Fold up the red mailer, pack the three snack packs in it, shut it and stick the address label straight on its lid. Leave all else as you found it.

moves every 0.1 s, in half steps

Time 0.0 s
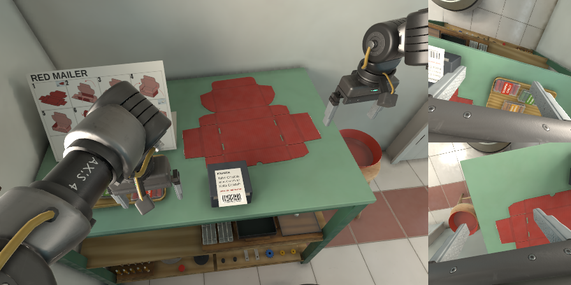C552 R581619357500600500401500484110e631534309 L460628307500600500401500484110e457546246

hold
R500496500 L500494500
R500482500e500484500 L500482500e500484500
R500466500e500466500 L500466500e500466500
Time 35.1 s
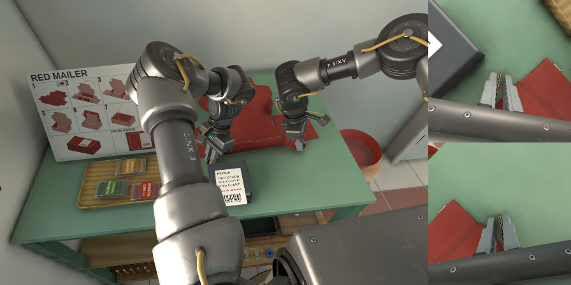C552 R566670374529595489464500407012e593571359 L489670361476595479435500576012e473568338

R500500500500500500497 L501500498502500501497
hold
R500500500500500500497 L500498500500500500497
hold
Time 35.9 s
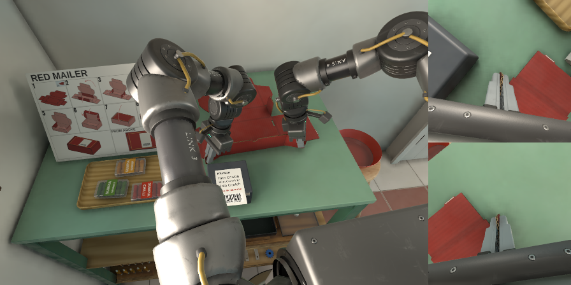C552 R567670377531595494481500402002e592570359 L487669363472595484449499586002e474566338

R500500540499412502500 L488500538499588497500e501490498
R492500546499400502500e503488499 L493500548499600497500e493492496
R483498547499398502500e513496504 L501498551501602498500e483498495
R476498545499398502500e520502508 L509498551501604498500e471508493
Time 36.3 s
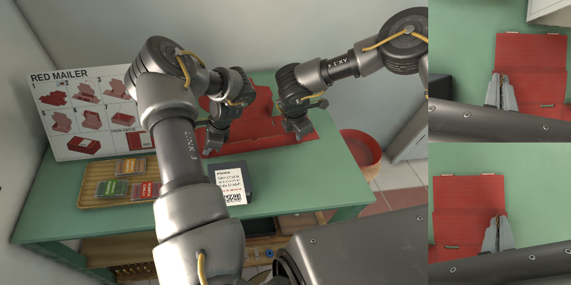C552 R566669386528595514545500411002e592567358 L485669372468595504513500599002e473565337

R468498542499396502500e524500510 L518500550501604498500e457520491
R460500536499398502500e528500511 L523500547501604498500e455522488
R455500530499398502500e538508514 L531500543501602498500e455520488
R454500521499398502500e545516518 L537500537501602498500e462508486
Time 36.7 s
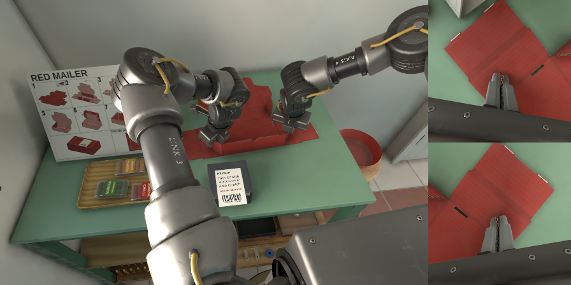C552 R558669392513595528592499461002e597568360 L489669381478595522574501567002e466569335

R452500514499396502500 L543500530501604498500e465498485
R451500504501398503500e539500510 L546500521501602498500e459506483
R453498496501400503500e539502510 L547498510501600498500e459510483
R455498488499406502500e535502509 L545500503501596498500e469506486
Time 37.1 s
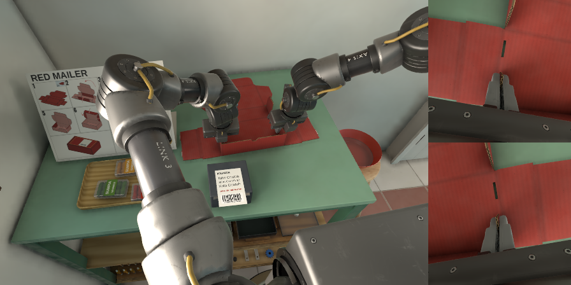C552 R549669393491595529595500531002e604569363 L498669384499595531600500503002e459570332

R462500486500416500500 L540500500501586498500
hold
R500500500500496500500 L503500499500504500500
R520500508500544500500 L479500502500454500500
